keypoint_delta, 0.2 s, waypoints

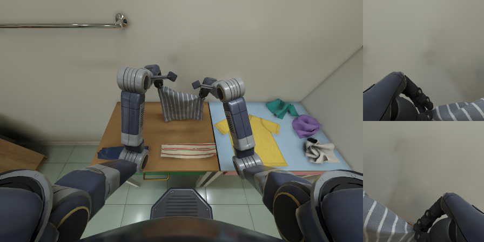R 104 422 466, -20 95 25, 5 -25 97, 0, tips 15 35 125, 24 45 124, 7 48 125, -10 43 56, -22 42 51. L -101 359 466, 9 93 36, 4 36 -93, 0, tips 15 -34 124, 24 -47 124, 6 -47 124, -10 -43 56, -22 -42 51. Base. Head 0 54. Camera 1447, 0 82 58, 100 0 0

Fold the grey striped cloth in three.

R500496500500501496500499504t501513496i498498499m499495497r500500500l500500500 L500491498500500500500496508t501492498i498504498m500501499r499500500l500500500 B500499500 E499500
